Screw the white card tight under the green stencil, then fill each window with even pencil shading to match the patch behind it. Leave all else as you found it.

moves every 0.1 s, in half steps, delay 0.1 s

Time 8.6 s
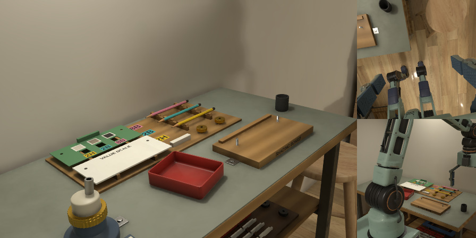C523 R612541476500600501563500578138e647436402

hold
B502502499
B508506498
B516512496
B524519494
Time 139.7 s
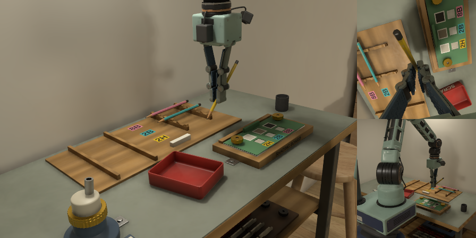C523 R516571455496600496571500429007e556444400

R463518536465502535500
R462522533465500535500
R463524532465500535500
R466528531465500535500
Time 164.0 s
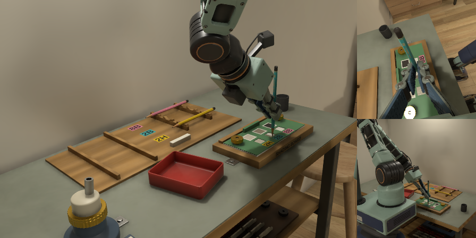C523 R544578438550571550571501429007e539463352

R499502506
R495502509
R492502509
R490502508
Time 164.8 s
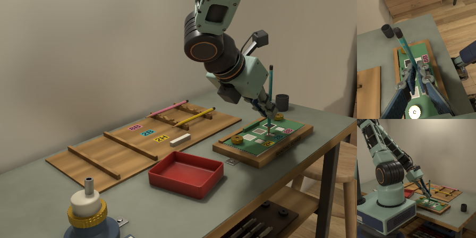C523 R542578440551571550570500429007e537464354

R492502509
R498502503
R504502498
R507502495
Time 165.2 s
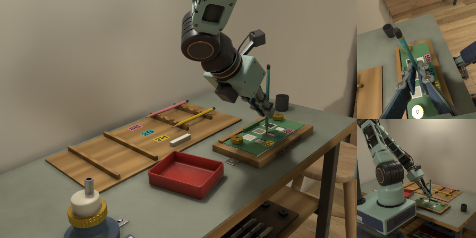C523 R541578441551571550570500429007e536464355

R510502492
R510502492
R510502492
R508502493
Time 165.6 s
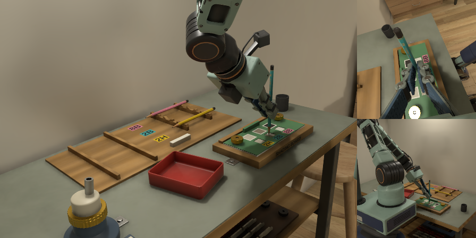C523 R543578440550571550570501429007e537463354

hold
hold
R500502500
hold
R504502498
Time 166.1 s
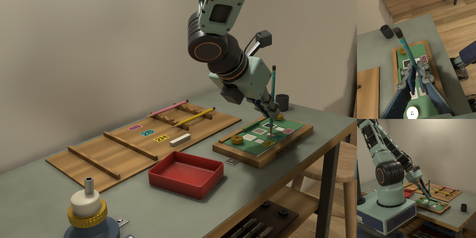C523 R543578439550570550570500429007e538463353

R507502492
R511502490
R510502492
R503502499
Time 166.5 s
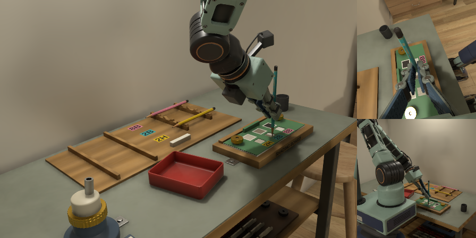C523 R544578438550570550571501429007e538463352

R497502505
R495502509
R492502509
R492502509
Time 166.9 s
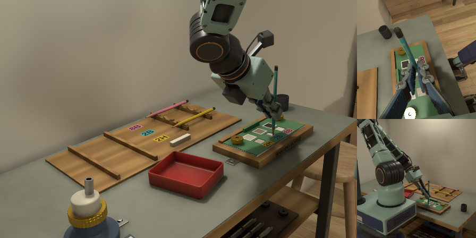C523 R544578439551571550570500429007e538463353

R492502509
R490502508
R489502510
R491502511
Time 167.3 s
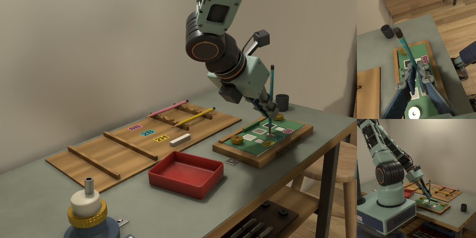C523 R543578440551571550570500429007e537464354

R493502508
R499502502
R504502498
R507502495
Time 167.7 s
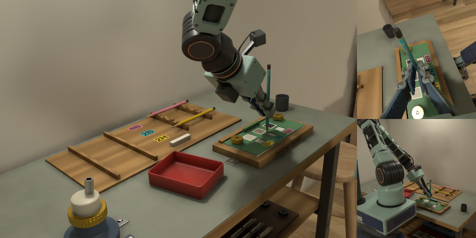C523 R542578442551570550570500429007e536464355

R510502492
R510502492
R511502490
R511502490
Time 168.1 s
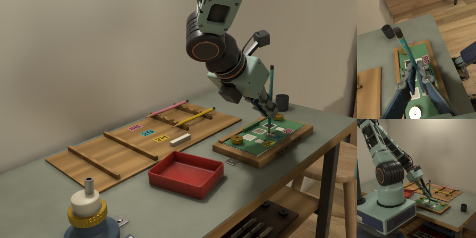C523 R543578440550571550570501429007e537464354

R510502492
R510502492
R510502492
R504502498
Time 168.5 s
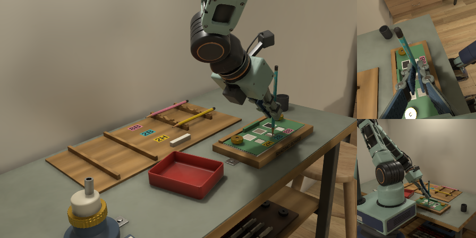C523 R545578439550571550570501429007e538463352

R497502505
R494502510
R492502509
R492502509
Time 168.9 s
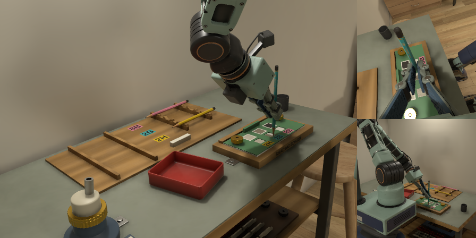C523 R545578439551570550570500429007e538463353

R490502508
R490502508
R490502508
R492502509
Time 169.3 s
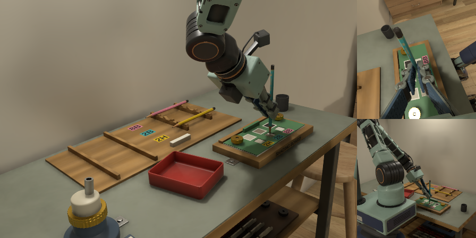C523 R543578441551570550570500429007e537464354

R492502509
R500502504
R505502499
R507502495
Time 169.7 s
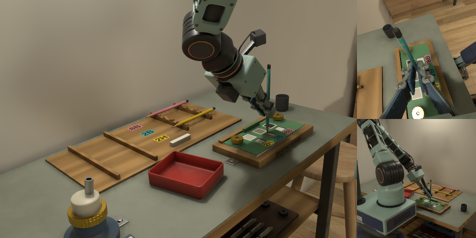C523 R542578442551571549570499429007e536464355

R510502492
R510502492
R510502492
R506502494
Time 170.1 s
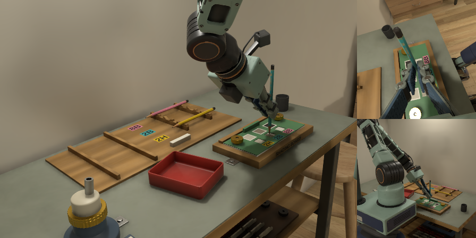C523 R543578441550571550571501429007e537464354

R504502498
hold
hold
R505502496
R508502493
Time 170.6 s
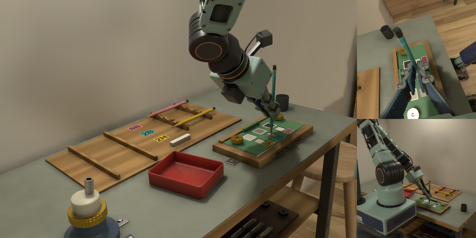C523 R544578440550571550570501429007e538463353

R511502490
R510502492
R504502498
R499502506
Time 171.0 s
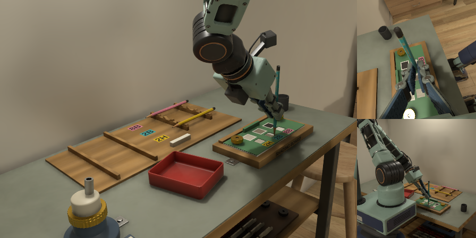C523 R545578438550571550571501429007e539463352

R495502509
R492502509
R490502508
R492502509
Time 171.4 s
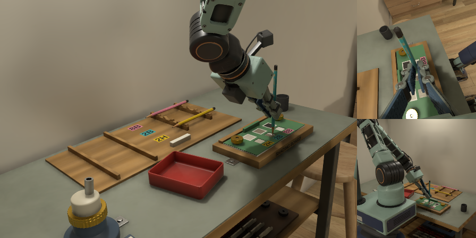C523 R544578440551570550570500429007e538463353

R491502511
R489502510
R490502508
R493502508
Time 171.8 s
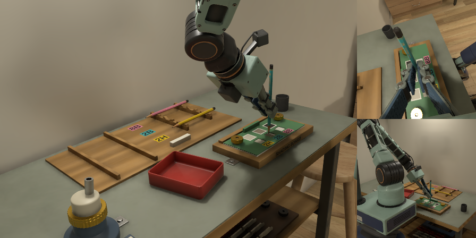C523 R542578442551570550570500429007e536464355

R500502504
R505502499
R507502495
R510502492
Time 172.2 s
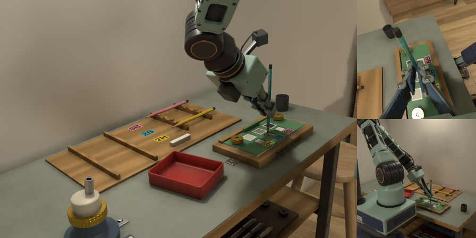C523 R543578442550571550570500429007e536464355

R510502492
R511502490
R511502490
R510502492
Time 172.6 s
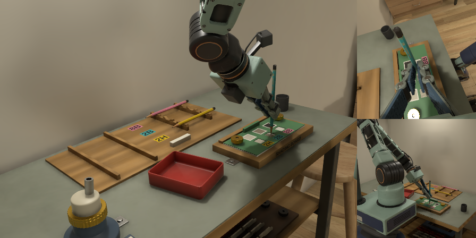C523 R544578440550571550571501429007e537464353

R510502492
R510502492
R505502499
R499502506
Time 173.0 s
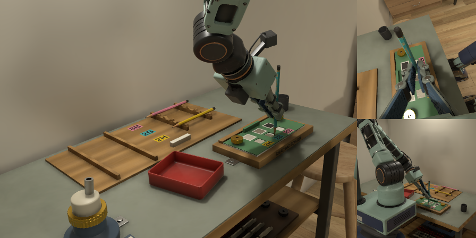C523 R546578439550571550571501429007e538463352

R495502509
R492502509
R492502509
R492502509
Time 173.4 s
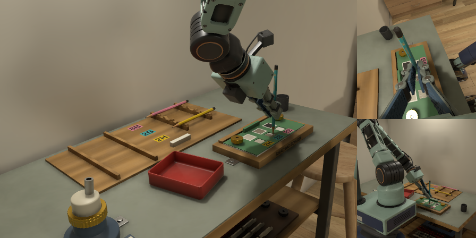C523 R545578440551570550570500429007e537463353

R490502508
R489502510
R489502510
R493502508
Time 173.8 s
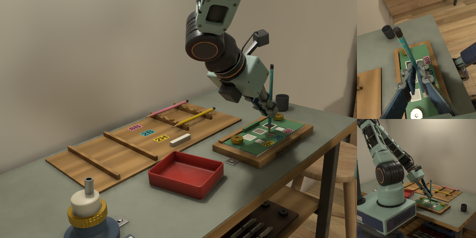C523 R543578442551570550570500429007e536464354

R499502502
R504502498
R507502495
R510502492
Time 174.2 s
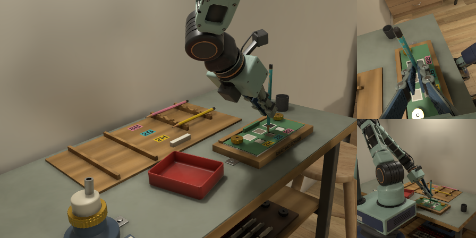C523 R543578442550571550570500429007e536464355

R510502492
R510502492
R507502495
hold
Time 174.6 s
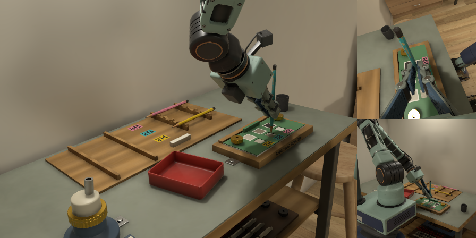C523 R544578441550571550571501429007e537464353

hold
R506502497
R510502492
R511502490
R510502492
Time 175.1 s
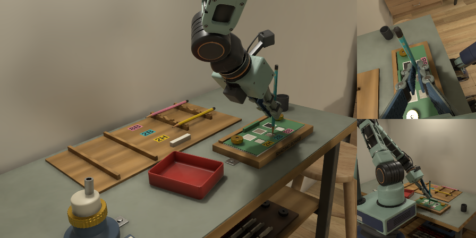C523 R545578440550571550571501429007e538463353

R504502498
R499502506
R495502509
R492502509
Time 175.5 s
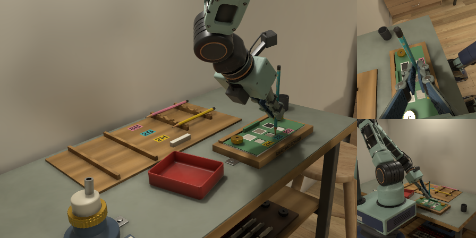C523 R546578439550571550570500429007e538463353

R490502508
R492502509
R492502509
R489502510
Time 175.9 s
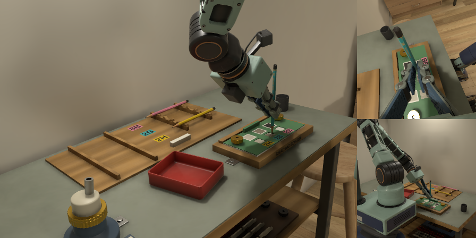C523 R544578441551570550570500429007e537464354

R489502510
R492502509
R500502504
R505502499
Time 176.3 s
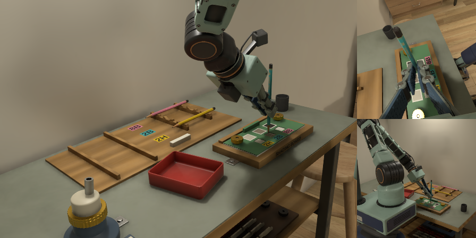C523 R543578443551571549570499429007e536464355

R507502495
R510502492
R511502490
R512502491
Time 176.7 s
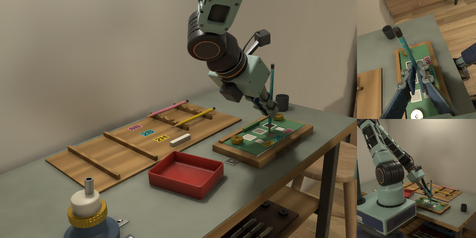C523 R544578442550571550571501429007e537464354

R510502492
R510502492
R511502490
R510502492
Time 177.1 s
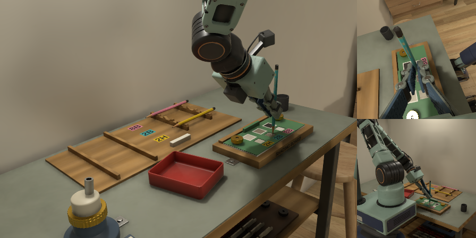C523 R545578440550570550571501429007e538463353

R505502499
R499502506
R495502509
R492502509
